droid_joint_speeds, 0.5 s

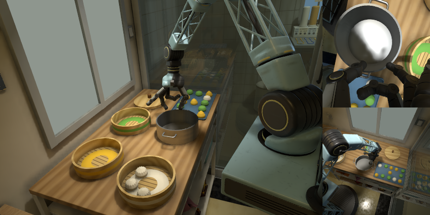R joints 32 33 9 108 6 47 -55, 616 -204 123, -6 21 -98, 89 44 4, 53, tips 0 -38 176, 30 129 153, 0 38 178, -30 -25 119. Torso joints 486. Camera 11 672 654, 55 -70 -45, -81 -58 -8

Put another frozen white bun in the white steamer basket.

[0.15, 0.30, -0.05, -0.47, -0.06, 0.20, -0.17, 0.65, 0.000, 0.000, 0.000, 0.000, 0.000, 0.000, 0.000, 0.000, 0.000, 0.000, 0.000, 0.000, 0.000]
